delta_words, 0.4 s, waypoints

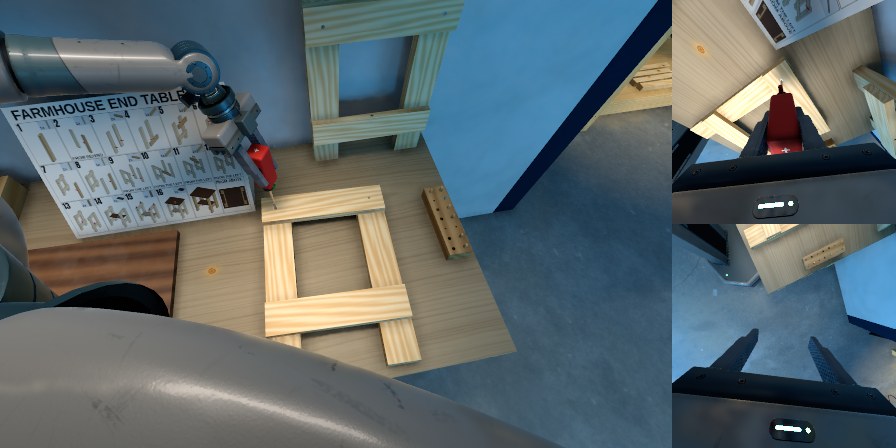R 513 265 193, -1 100 0, 37 0 93, 94. L -160 591 476, 31 95 -11, 32 0 95, 42. Base. Head 19 60. Camera 792, 0 87 50, 100 0 0

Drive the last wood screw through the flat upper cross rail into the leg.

R left 1 up 1 near 2 tipaway 0 L right 39 up 40 away 3 tipaway 0 close 10 B500500500
